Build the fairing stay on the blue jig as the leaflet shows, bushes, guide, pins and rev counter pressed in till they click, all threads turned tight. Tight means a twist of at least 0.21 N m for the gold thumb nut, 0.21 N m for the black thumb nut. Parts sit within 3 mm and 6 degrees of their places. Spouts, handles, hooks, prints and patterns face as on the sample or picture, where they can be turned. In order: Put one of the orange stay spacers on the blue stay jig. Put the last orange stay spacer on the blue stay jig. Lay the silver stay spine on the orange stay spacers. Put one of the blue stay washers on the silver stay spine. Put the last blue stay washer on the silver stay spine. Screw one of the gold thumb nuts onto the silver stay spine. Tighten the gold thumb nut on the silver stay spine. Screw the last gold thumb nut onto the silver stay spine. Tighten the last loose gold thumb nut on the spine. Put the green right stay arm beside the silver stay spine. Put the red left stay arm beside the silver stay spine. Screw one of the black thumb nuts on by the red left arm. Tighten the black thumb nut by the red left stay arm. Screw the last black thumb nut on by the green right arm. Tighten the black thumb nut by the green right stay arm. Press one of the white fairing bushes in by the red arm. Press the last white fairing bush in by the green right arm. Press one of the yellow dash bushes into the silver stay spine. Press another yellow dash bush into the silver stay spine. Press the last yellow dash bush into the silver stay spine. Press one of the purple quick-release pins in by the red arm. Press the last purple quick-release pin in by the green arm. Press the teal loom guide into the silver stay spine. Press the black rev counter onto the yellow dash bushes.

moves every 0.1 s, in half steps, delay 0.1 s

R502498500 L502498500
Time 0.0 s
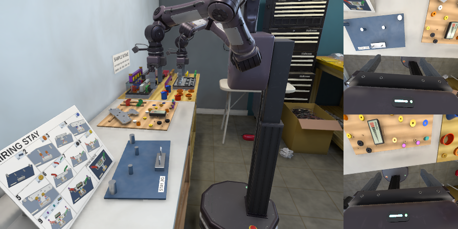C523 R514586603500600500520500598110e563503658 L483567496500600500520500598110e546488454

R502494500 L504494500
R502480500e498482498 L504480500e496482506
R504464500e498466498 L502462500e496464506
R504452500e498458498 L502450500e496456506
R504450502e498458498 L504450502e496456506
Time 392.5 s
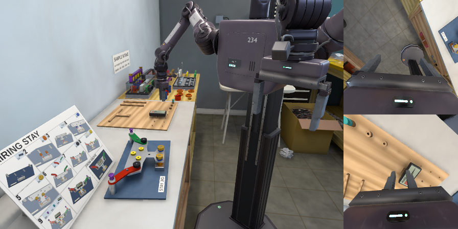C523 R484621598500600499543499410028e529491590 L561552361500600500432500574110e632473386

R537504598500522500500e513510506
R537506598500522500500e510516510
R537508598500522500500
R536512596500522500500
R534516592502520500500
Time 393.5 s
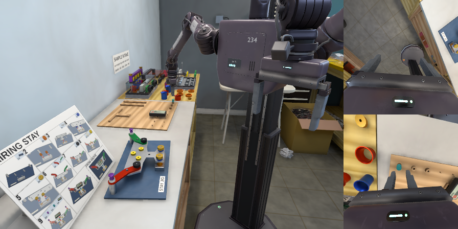C523 R500627643500600500510500401028e531503595 L561552361500600500432500574110e631473386

hold
R502498500
hold
R502498500
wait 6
R504498499
hold
hold
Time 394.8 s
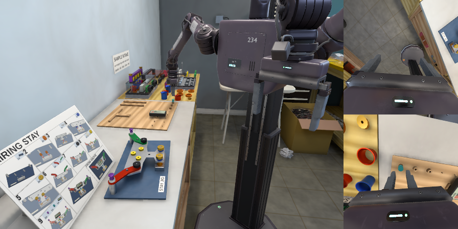C523 R500627644500600500510500400028e531504595 L561552361500600500432500573110e631473386

hold
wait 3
R502510500
R502522500
R500534500
R500540500e499538508
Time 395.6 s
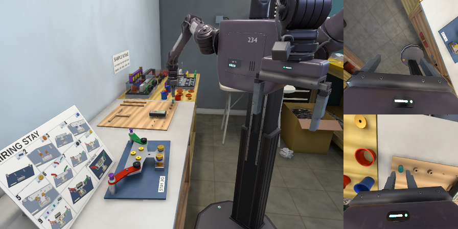C523 R500630644500600500510500400028e530506596 L561552361500600500432500573110e631473386

R502534500e503534507
R502526498e495524503
R504518499e492514501
R504510501
R502504500
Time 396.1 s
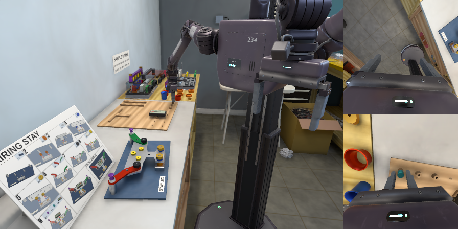C523 R500639644500600500510500400028e529513597 L561552361500600500432500574110e631473386

hold
hold
R504500501500500502472
hold
hold
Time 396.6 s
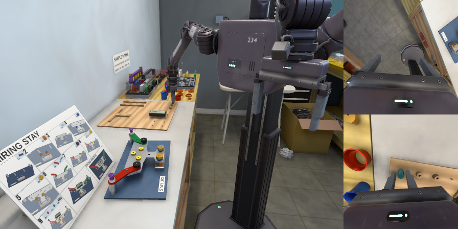C523 R500639644500600500510500400028e529514597 L561552361500600500432500573110e631473386

hold
R502498498
hold
hold
hold
R504482501
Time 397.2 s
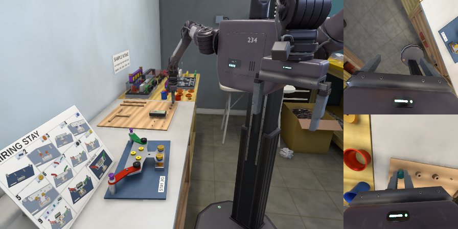C523 R500639644499600500510500400016e529514597 L561552361500600500432500573110e631473386

R503464496
R498448475
R493442450500500500500
R487456425
R483480403500502500500e516462491
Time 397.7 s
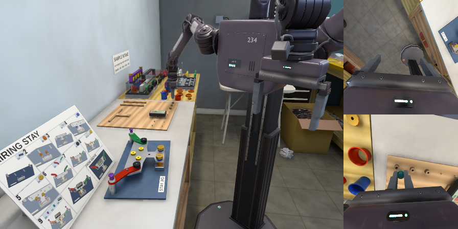C523 R499629638500600500510500400016e532503595 L561552361500600500432500573110e631473386

R480492395e516476493
R480494397e509482494
R480494397e505486495
R482494395e500494498
R482494395500502500500
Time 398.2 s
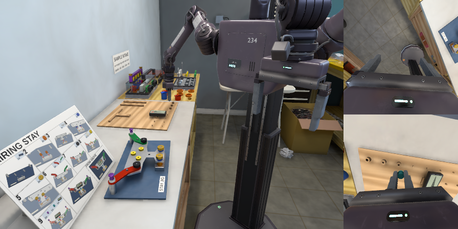C523 R493626611500600501509501400016e536495593 L561552361500600500432500573110e631473386

R480494395
R480494395
R480494395498500500500e481512503
R480492397e477520504
R482492397e467526502
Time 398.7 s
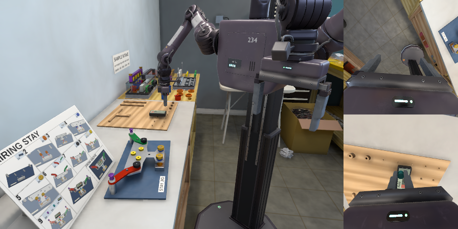C523 R487624581500600501508501400016e532496593 L561552361500600500432500573110e631473386

R482494395500502500500
R480494395
R482494395
R484494396
R486492396
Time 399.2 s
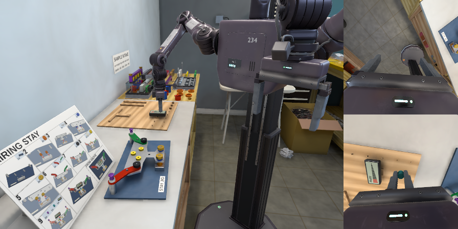C523 R482623553500600500507500400016e520503592 L561552361500600500432500573110e632473386

R488492396
R489492394500502500500
R491494393
R493494395
R495494395
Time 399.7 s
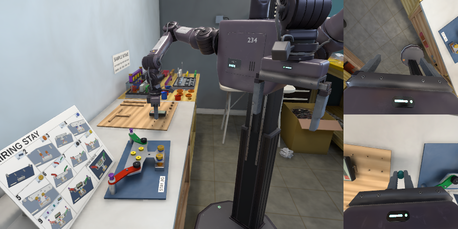C523 R478621523500600500506500400016e499517584 L561552361500600500432500573110e632473386

R497492394
R499492394500502502500
R499492394e437544409
R501494394e442532402
R499496392500500500500e448518395
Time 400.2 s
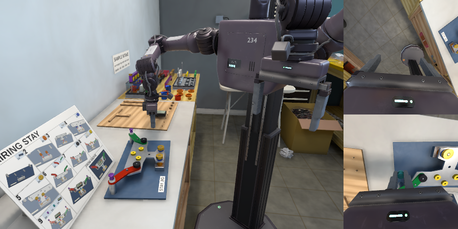C523 R476620494500600500505500400016e481532564 L561552361500600500432500573110e632473386

R501500394e455504388
R501504394e463488388
R500510400e473480389
R499512414498502500500e484476399
R500514431e492480419
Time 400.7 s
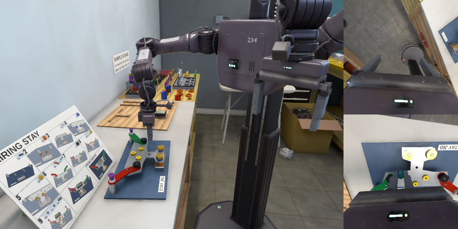C523 R475621465500600501505501400016e469531534 L561552361500600500432500573110e632473387

R500510455e498490445
R500506476e500498465
R500502490
hold
hold
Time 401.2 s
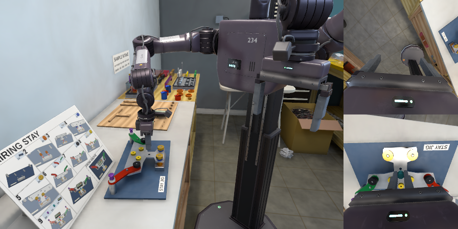C523 R475623453500600500504500400016e468528522 L561552361500600500432500574110e632473387

hold
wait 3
R499498504
hold
hold
hold
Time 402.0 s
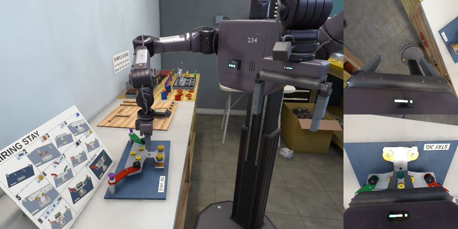C523 R475623453500600500504500400016e468529522 L561552361500600500432500574110e632473387

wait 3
R504506503
R504518501
R504524501
R504522503
R502516502
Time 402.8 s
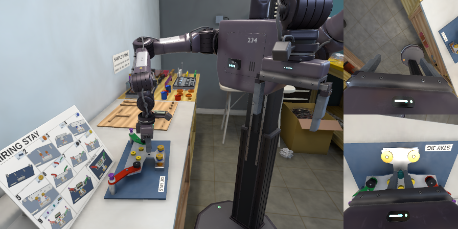C523 R475627453500600500504500400016e469530521 L561552361500600500432500573110e632473387

R502512502
R502510502
R502510502
R502506500
hold
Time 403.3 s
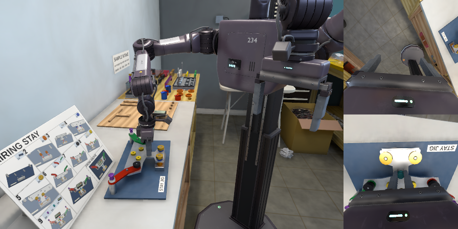C523 R475631453500600500504500400016e469532521 L561552361500600500432500574110e632473387

hold
R502508502
R502514502
R502520502
R502522502
R502524502
R502526502
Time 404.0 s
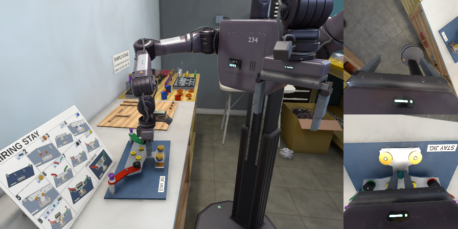C523 R475631453499600500504500400016e469532520 L562552361500600500432500574110e632473386

hold
hold
R502516502
R502506502
R502502502
R502498502500498500500
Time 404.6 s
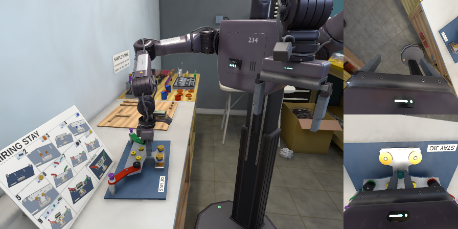C523 R475631453500600500504500400016e469532520 L561552361500600500432500573110e631473386

R502496500
hold
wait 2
R502496500500500500511
hold
hold
